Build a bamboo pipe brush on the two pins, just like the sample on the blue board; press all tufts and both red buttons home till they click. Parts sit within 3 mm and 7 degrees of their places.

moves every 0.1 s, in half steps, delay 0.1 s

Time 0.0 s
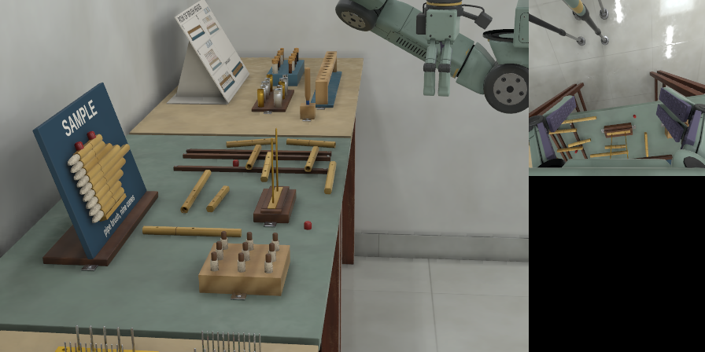C519 R580594646500600500470500405120e552565726

hold
B502503506
B505510521
B510518538
B513524549
B512524548
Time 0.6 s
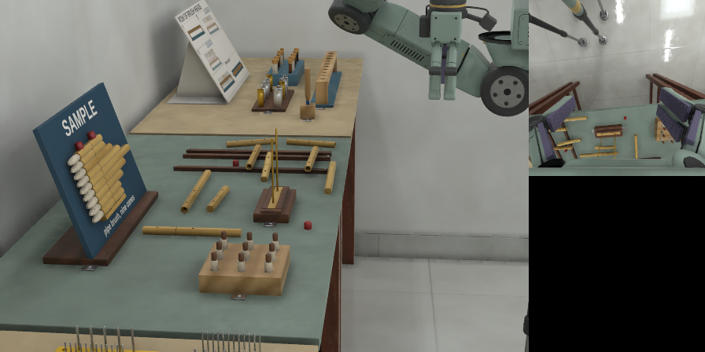C519 R580594635500600500477500403120e547565715

B509519537
B504509518
hold
hold
hold
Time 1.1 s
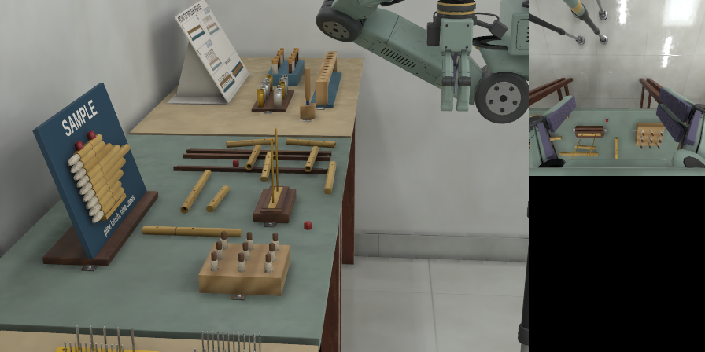C519 R580594620500600500486500401120e540564694

hold
hold
hold
R497482509500502500460
R492466525500506500460
R482462555500518500460
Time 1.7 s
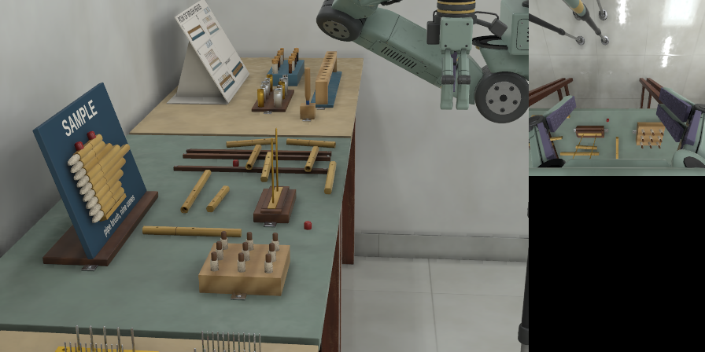C519 R580592621500600500486500401120e540564695

R472466585500532500460
R461478611500550500460
R457492625500564500460
R457502631503574499460
R457508631503580499460
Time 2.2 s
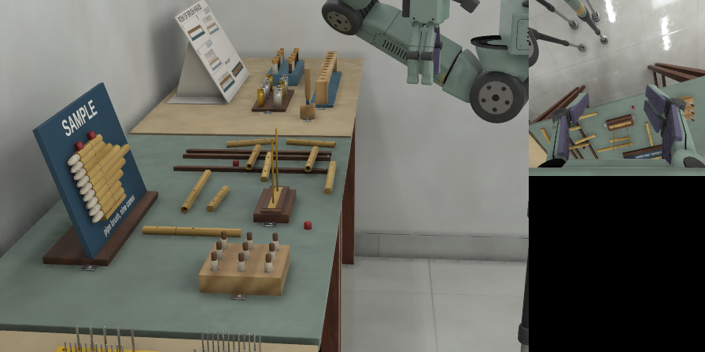C519 R572585645500600499452499412083e546566721

R456514633503584499460e595524645
R456518633502582501467e617518636
R456520633502582501500e630518621
R456524633503584499500e641512602
R455528630503582499500e665488580
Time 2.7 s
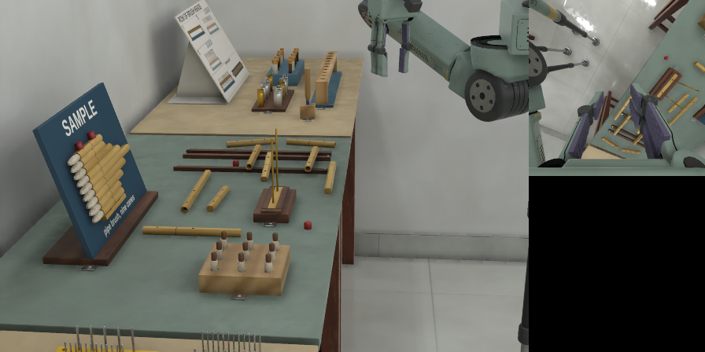C519 R560589679500600499405500468038e571572757

R455530628502582501500e668476554
R456532633502584501500e640490536
R456536633502582501500e621486517
R455540628501580503500e599484506
R456542627503582503500e573492501
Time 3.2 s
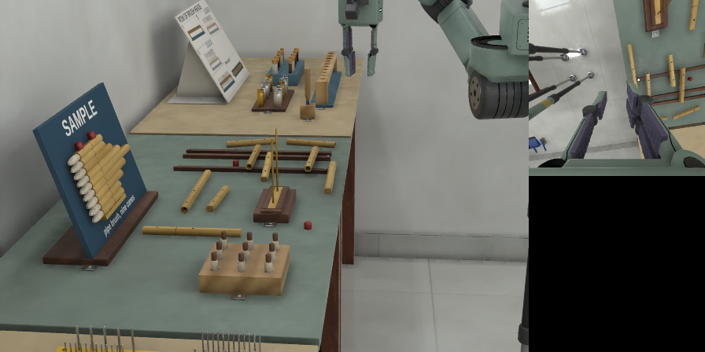C519 R549597713501600499409502541032e609570771

R455546628502584501500
R456550627502584501500
R457554623504582501500e514518509
R460558620504580501500e503526511
R458568619502582501500
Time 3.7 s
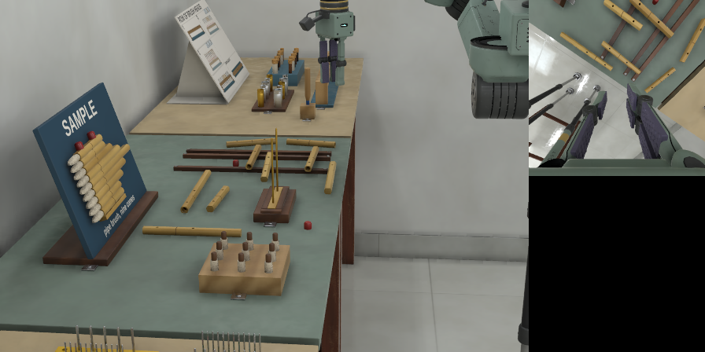C519 R537609746501600499461501592032e621571772

R460574613501576503500
R463584604504566501500
R468592590504554501500
R477590562504534501500
R486580535501516503500
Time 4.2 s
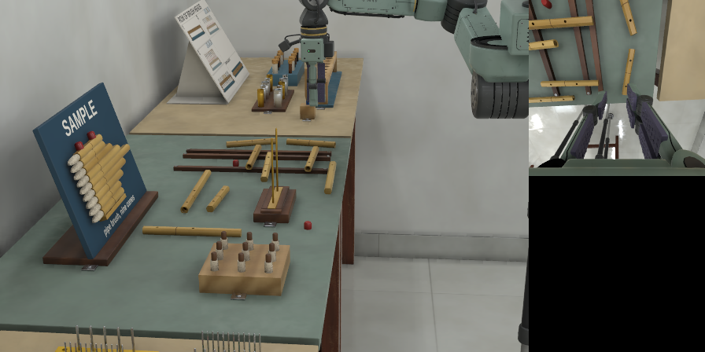C519 R528629774501600499524501597032e617578775

R493558515
R498538506502502501500
R499522502
R500512500
R500506500
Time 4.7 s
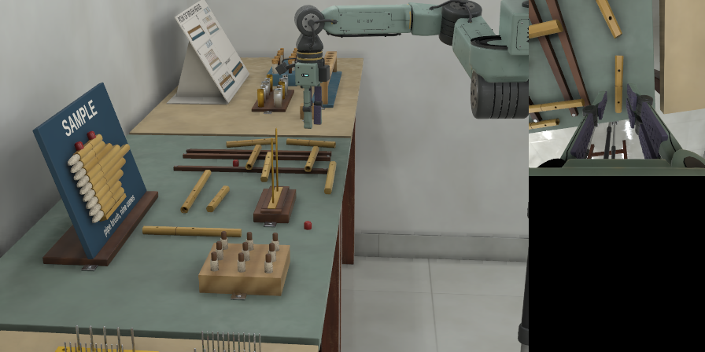C519 R526643779501600500531500595032e616585776

R500502500
hold
hold
R501522503
R502542507
R502550507
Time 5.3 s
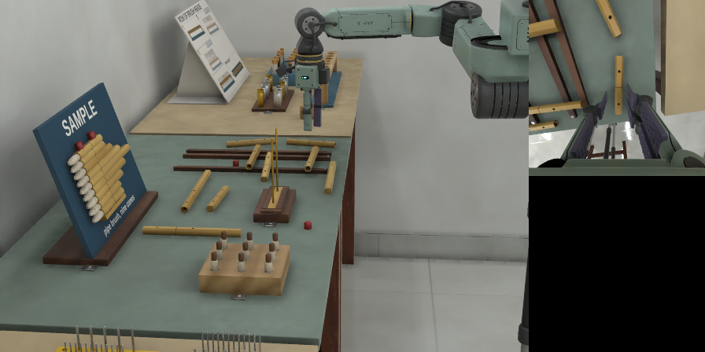C519 R526645779500600500531500595032e616586777

R501542503500500500495
R502530501
R501518498
R500508500
hold
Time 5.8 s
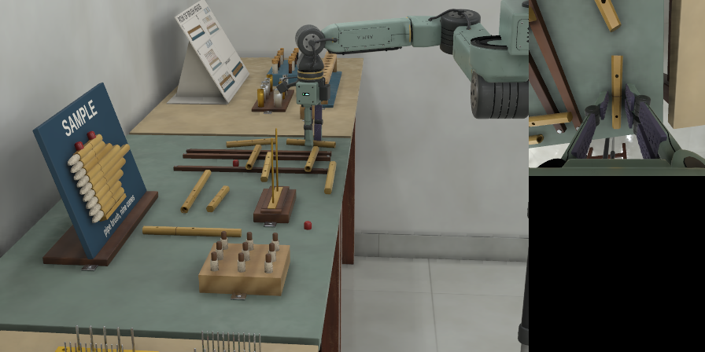C519 R527655780501600500531500595027e617590778

hold
R500500500500500500473
hold
hold
hold
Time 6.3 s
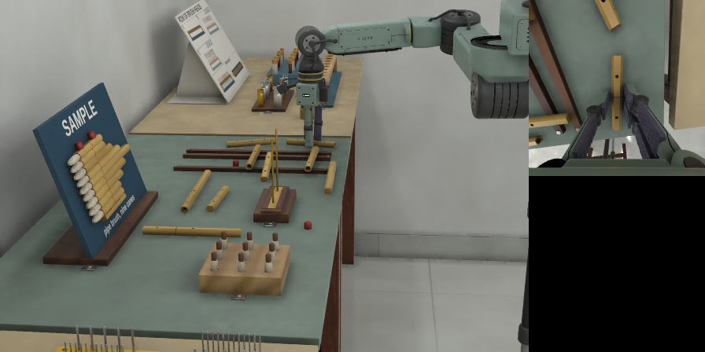C519 R527655780500600500531500595021e617591778

hold
hold
hold
hold
R500486500
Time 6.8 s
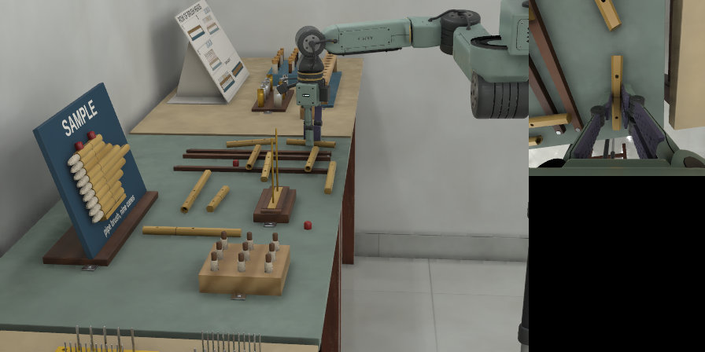C519 R527655780500600500531500595015e617591778

R499468497
R499442485
R497422463
R494414430
R489418399500500500500
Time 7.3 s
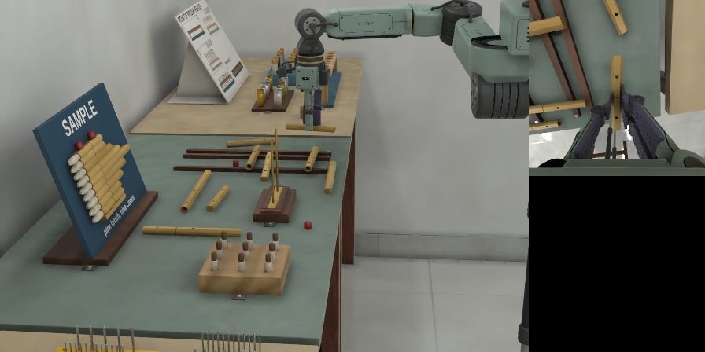C519 R526642775500600500531500595015e617585776

R487430382499500504500
R485440373497498508500
R485450368496494518500
R483458366496492530500
R482464363496490539500e508500501
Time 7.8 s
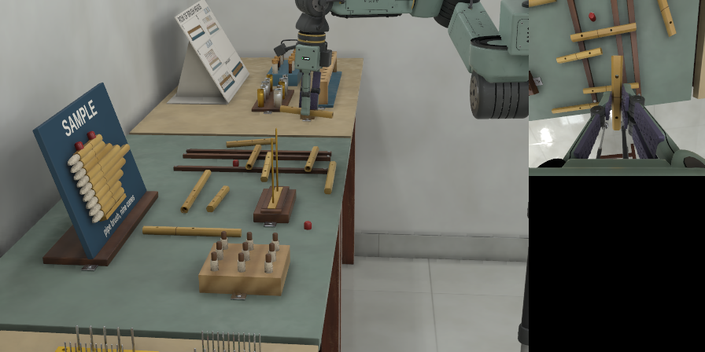C519 R522625742490600500529503596015e613573773

R483466360494488542500e492532512
R481470361496488543500e475532511
R481474361498488544500e466506499
R481476359498488544500e458484488
R481478359500490544500e429498487
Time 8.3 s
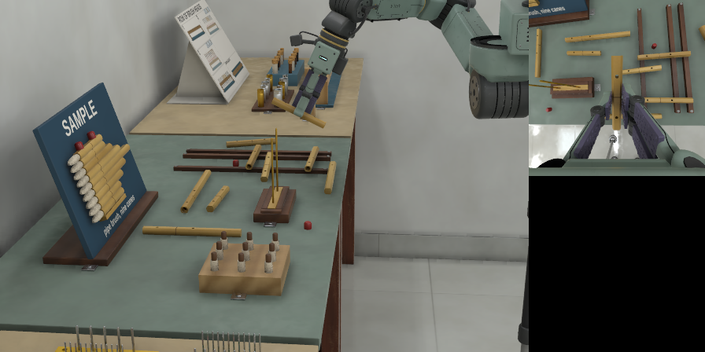C519 R518617705454589496516512598015e609575773

R481480359500490544500e399506479
R482484357500490544500e379502464
R483484355502490545500e356500440
R483488355504490546500e337510412
R481490361504492544500e346498388
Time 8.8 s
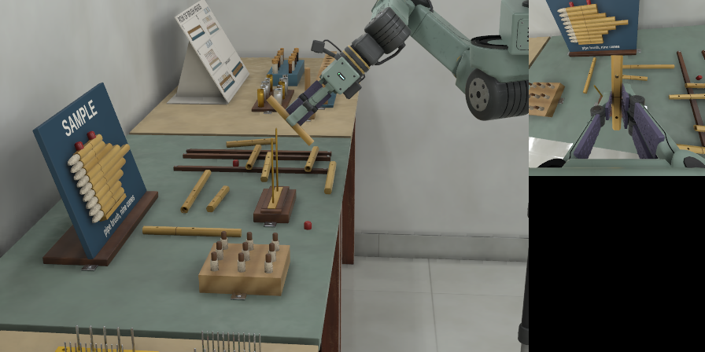C519 R513612668423564493502513599015e581573764

R483492360504494546500e363472360
R485496360506494546500
R486498356506494546500e390490322
R484504358506496544500e404518314
R484512358507498542500e431514308
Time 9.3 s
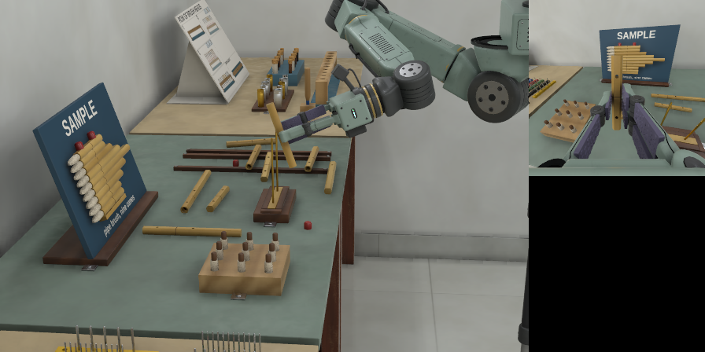C519 R509611631405529490492507599015e546569726

R487522363506498538500e463504313
R488530372506498532500e480520333
R489544399506498521500e487538374
R492554436503500509500e495534414
R495548471e502512450
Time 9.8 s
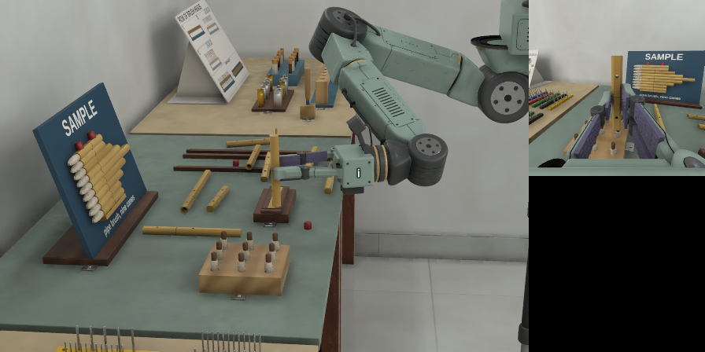C519 R506619599400501490490500600015e535575681

R497534491e504498474
R497520501
R497510501
R499504502500500500500
R499502502
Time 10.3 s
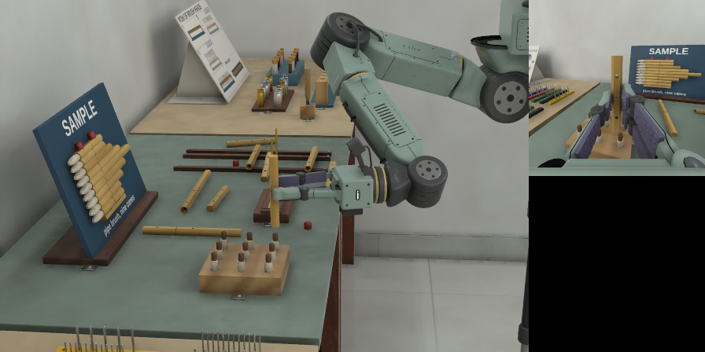C519 R505625596400501490490500600015e536577673

hold
hold
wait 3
R500504506
R501510511
R501514509
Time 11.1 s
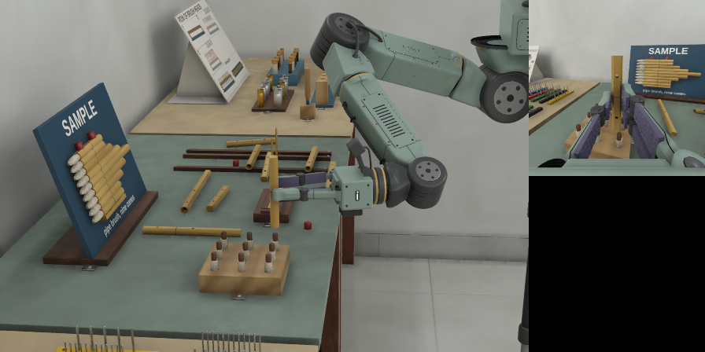C519 R505626597401501490490500599015e535577673

R501514503
R500512500
R500512500
R500514500e501500492
R500514500e504492487
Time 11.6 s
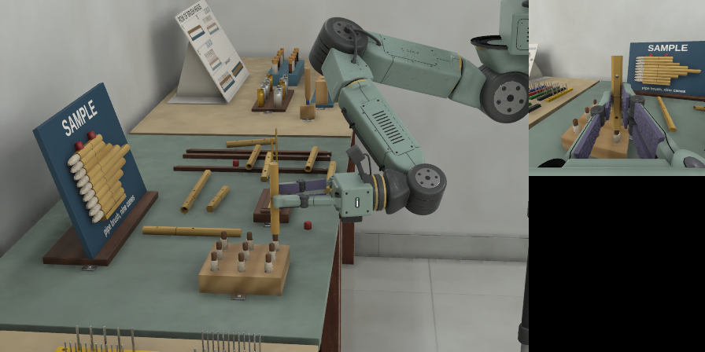C519 R505629598401501490490500599015e535579673

hold
hold
hold
R500508500
R500514500
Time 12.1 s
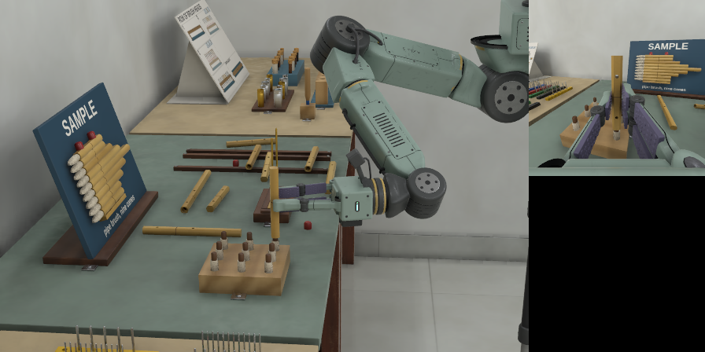C519 R505631598401501490490500599015e535578671

R500516500
R500510500
hold
hold
R500494500
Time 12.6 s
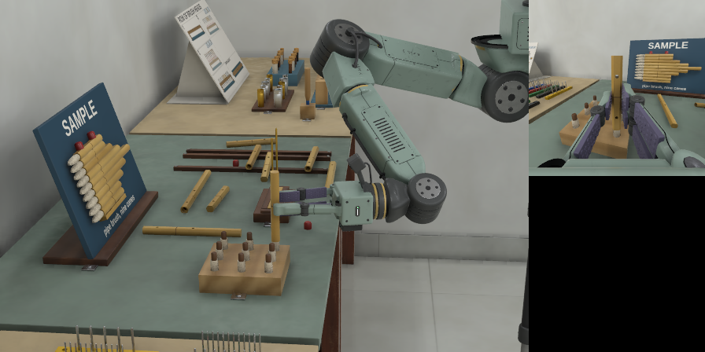C519 R505633598400500490490500600015e535580671

R500478500
R500452500
R499430502497500497500
R500418506484500484500e515446551
R501408515470502469500
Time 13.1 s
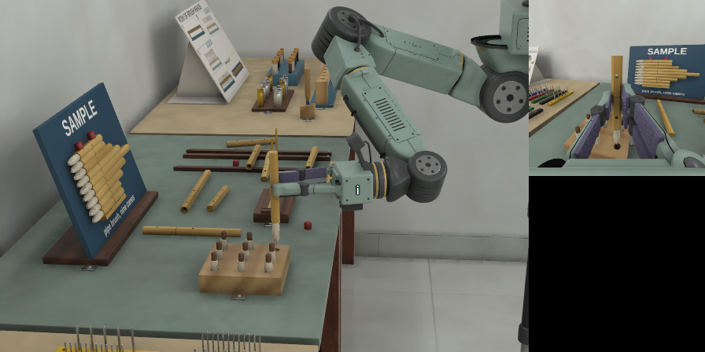C519 R505622598401503490490502599015e536574674

R503412528458508455500
R502420539449514445500
R503434547447518444500
R504440558447524443500
R503452566451532444500
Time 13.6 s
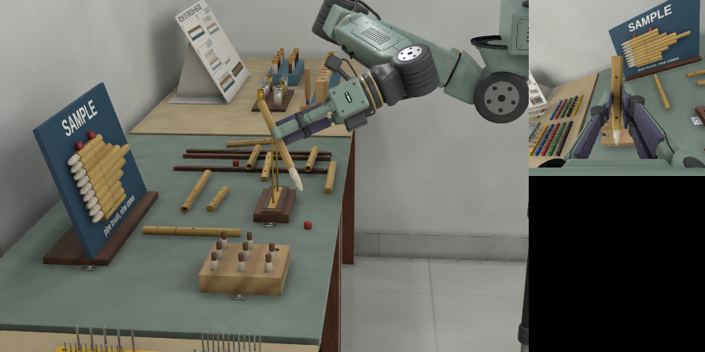C519 R507600608410543490511544589015e538569699

R503460573454538441500e501528555
R506470578460542443500e513502555
R508476583464546442500e525482559
R510486585467550441500e525482557
R509496587471554442500e528484556
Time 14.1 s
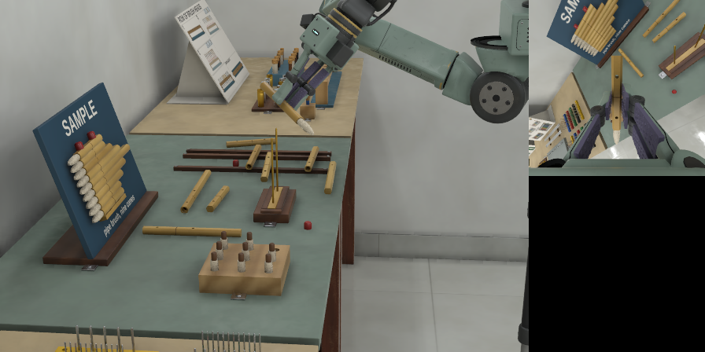C519 R509591628441580494566553554015e540573715

R507508587478556444500e528486549
R508520585485558442500e532480544
R508536578491560444500e525488538
R506552570495556450500e525488533
R505562550500542462500e516500527
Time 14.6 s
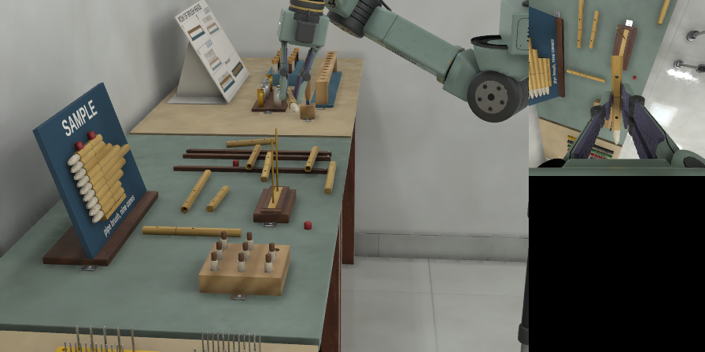C519 R511595650485599498599515502015e548569729

R503562530501526477500
R500552513501512490500
R499536504
R500520500
R501512498
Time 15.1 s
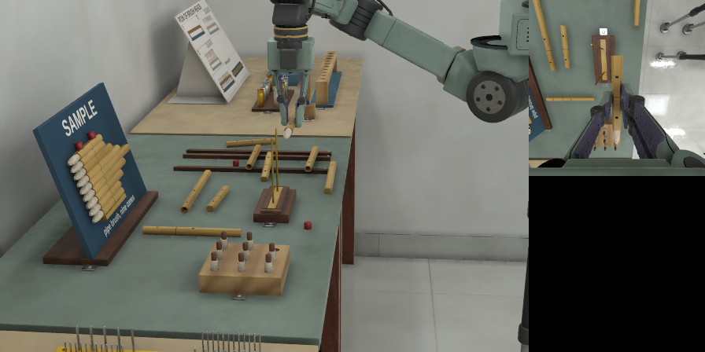C519 R511608655500600499599500486015e549572734

R500506500
hold
hold
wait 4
R491498514
R480496529
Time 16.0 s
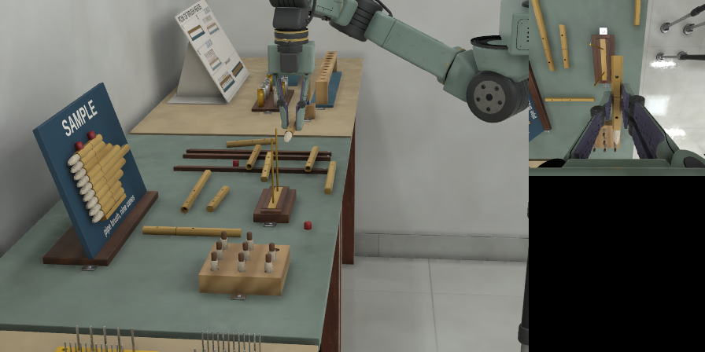C519 R512609655500600499599500486015e549572734

R469498542
R465506547
R468516544
R479522533e510504516
R488518517e511490510
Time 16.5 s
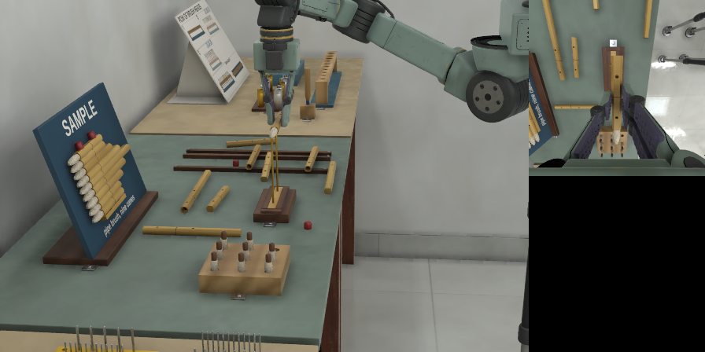C519 R504611666500600499599500486015e551575739

R496512507e509486503
R499510502e506492502
R500510500
R500510500
R500510500
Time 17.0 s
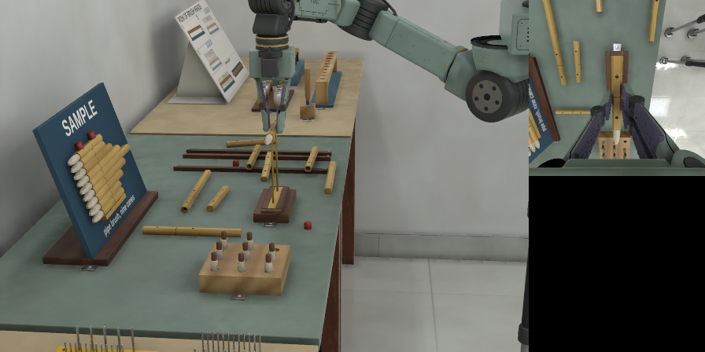C519 R503614668500600499599500486015e553573740

R500506500
hold
hold
R501526498
R501554498
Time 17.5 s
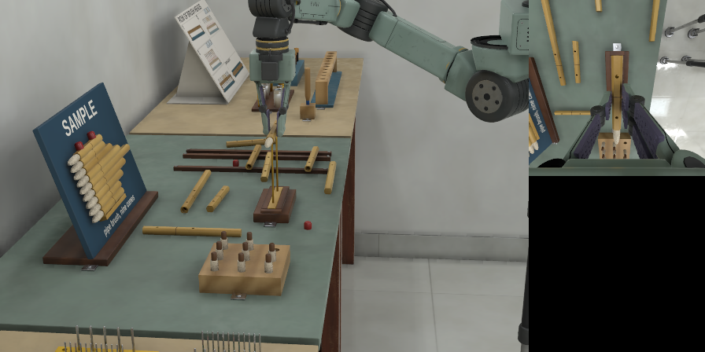C519 R503616668500600499599500486015e553574741

R500578500
R500588500
R500588500
R500578500e494540511
R500556500e496530507
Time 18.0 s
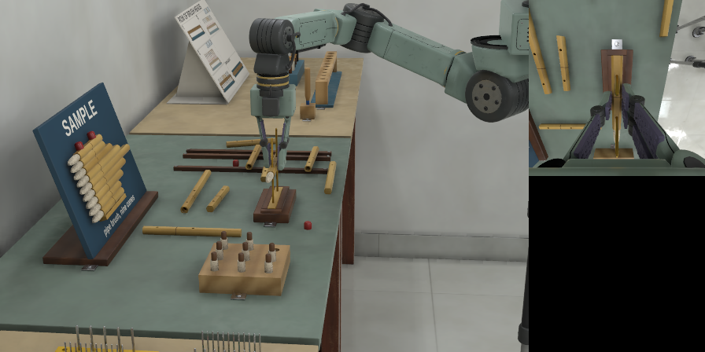C519 R503635668500600499599500486015e552582743

R500532500e497520503
R502514501
R499506502500500500511
R499502502
hold
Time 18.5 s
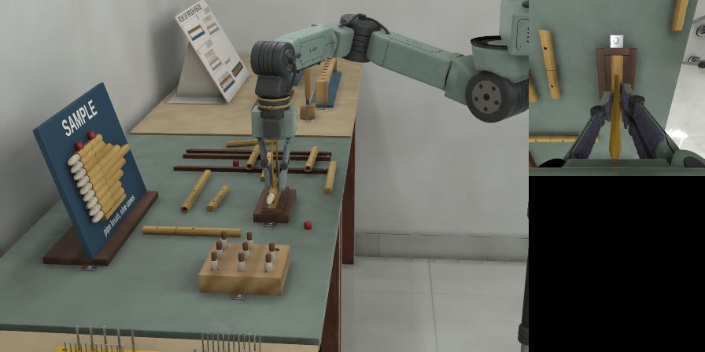C519 R503644668500600499599500486016e551587744

hold
hold
hold
R500480500500500500506
R500458500
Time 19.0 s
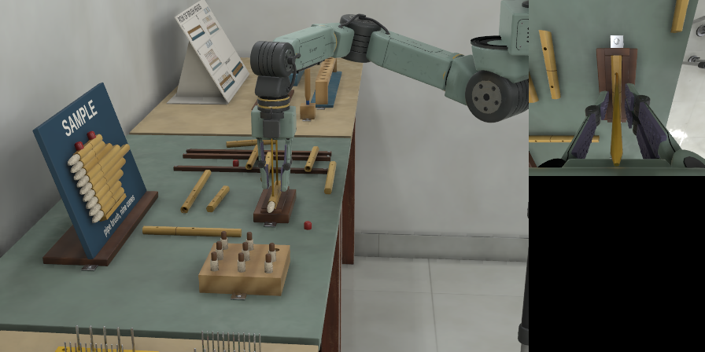C519 R503644668500600499599500486026e551587745

R500434500
R500416500
R500404500
R500404500500494500500
R496402501500466500500e498470480
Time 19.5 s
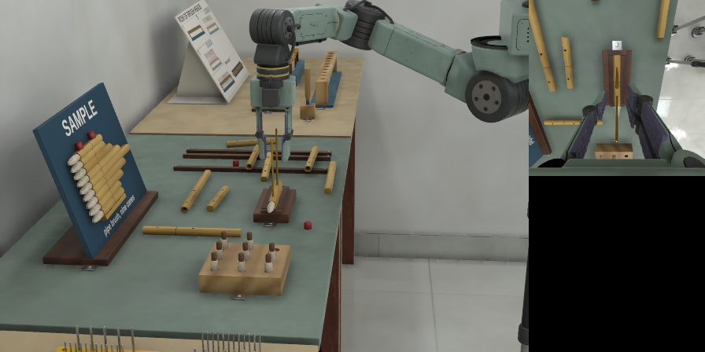C519 R503626668500600499599500486032e553578743

R489402503500436500500e490482478
R476416509502412501500e484492473
R465436516502402501500
R451466522502398501500e485498476
R439492526502396501500e488498479
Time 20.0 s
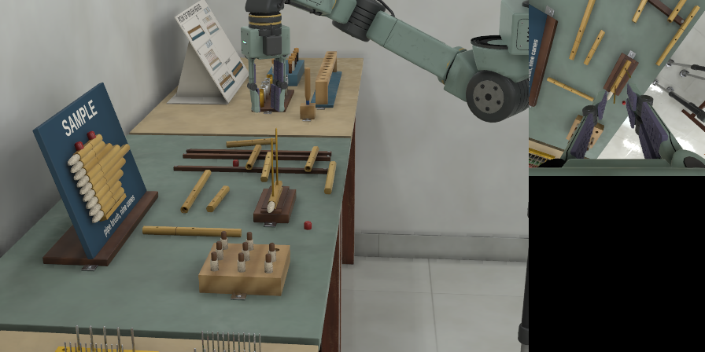C519 R498603670500600499590501544032e551573737

R436520527502396501500e484516486
R441540527500396500500e488516492
R450556523499398502500e491522501
R455560521501396503500
R461566517501398503500e491524501
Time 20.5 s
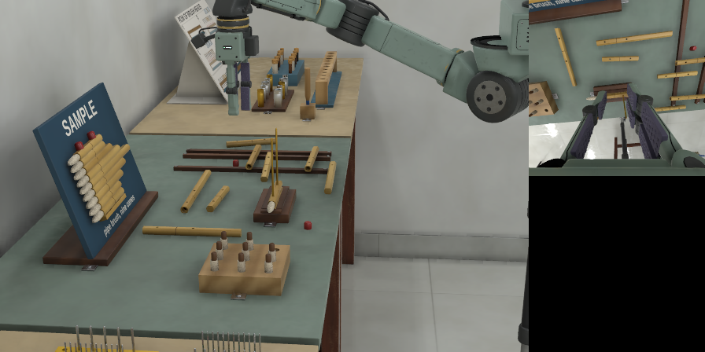C519 R483608677501600499516501599032e547576733

R466570514499398502500e494524504
R472570514499398502500
R477574511499396502500
R482576509502400501500
R487578506502404501500
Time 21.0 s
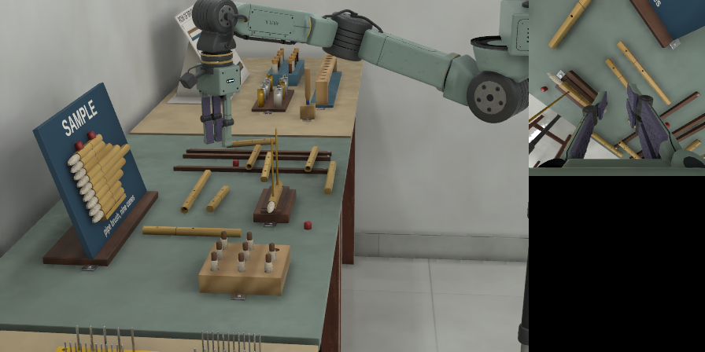C519 R475626680500600499430501572032e544585734

R491574503499428502500
R495568503499456502500
R497550501500478500500
R500534500
R500520500
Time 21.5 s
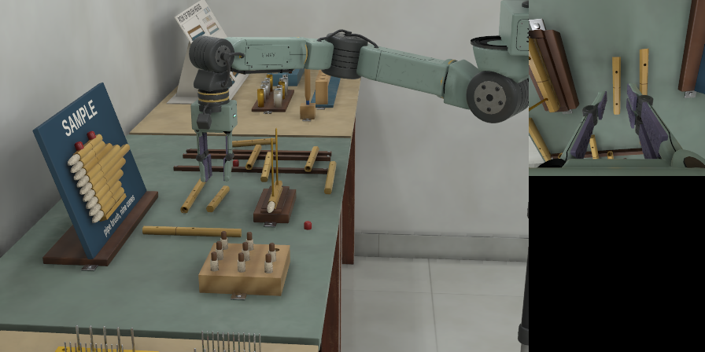C519 R473644681500600500403500522032e543595736

R500512500
hold
R500502500
hold
hold
R501514503
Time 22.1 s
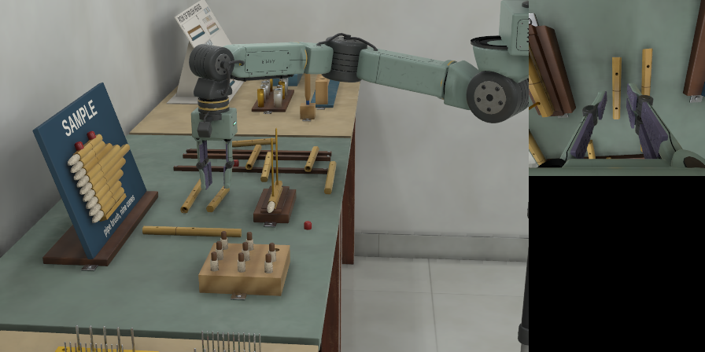C519 R473647681500600500402500522032e543597736

R503528503
R501534503
R501530503500500500495
R500522500
R500512500
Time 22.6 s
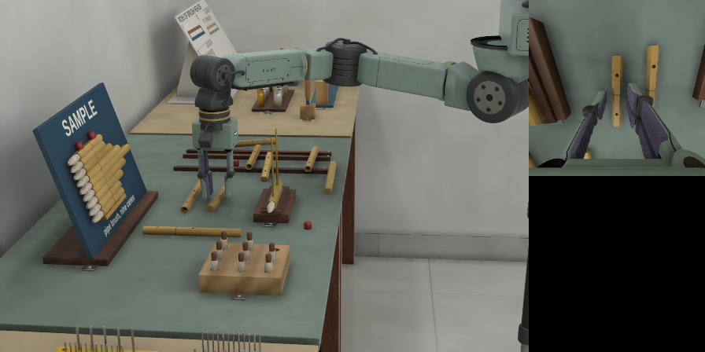C519 R473654682500600500402500522032e544600737

R500506500
hold
hold
R500500500500500500473
hold
